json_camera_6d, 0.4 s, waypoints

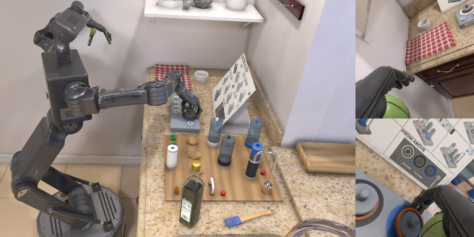R 67 -27 1753, -8 85 52, 99 11 -3, 54, tips 15 10 124, 24 79 125, 6 79 125, -10 43 56, -22 42 51. L -449 -434 1930, -6 82 56, -92 18 -36, 96, tips 15 12 123, 21 -106 124, 4 -106 125, -13 -107 122, -28 -104 102. Base. Camera 1022, 7 -82 -57
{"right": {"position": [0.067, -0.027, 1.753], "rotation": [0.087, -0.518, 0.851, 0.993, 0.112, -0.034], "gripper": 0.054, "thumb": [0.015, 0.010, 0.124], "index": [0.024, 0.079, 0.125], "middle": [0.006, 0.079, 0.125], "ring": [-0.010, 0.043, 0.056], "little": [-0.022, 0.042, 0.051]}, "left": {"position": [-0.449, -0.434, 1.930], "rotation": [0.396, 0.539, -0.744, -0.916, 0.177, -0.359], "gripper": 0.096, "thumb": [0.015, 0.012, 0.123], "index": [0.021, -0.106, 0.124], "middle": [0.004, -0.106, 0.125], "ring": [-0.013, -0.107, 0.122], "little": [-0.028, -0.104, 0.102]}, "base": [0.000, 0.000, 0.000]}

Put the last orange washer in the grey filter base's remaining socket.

{"right": {"position": [0.065, -0.019, 1.758], "rotation": [0.085, -0.529, 0.844, 0.993, 0.110, -0.032], "gripper": 0.039, "thumb": [0.016, 0.022, 0.124], "index": [0.023, 0.074, 0.125], "middle": [0.006, 0.073, 0.124], "ring": [-0.011, 0.043, 0.056], "little": [-0.021, 0.042, 0.051]}, "left": {"position": [-0.449, -0.435, 1.930], "rotation": [0.393, 0.546, -0.740, -0.917, 0.173, -0.359], "gripper": 0.096, "thumb": [0.015, 0.012, 0.123], "index": [0.021, -0.106, 0.124], "middle": [0.004, -0.106, 0.125], "ring": [-0.013, -0.107, 0.122], "little": [-0.028, -0.104, 0.102]}, "base": [0.000, 0.000, 0.000]}
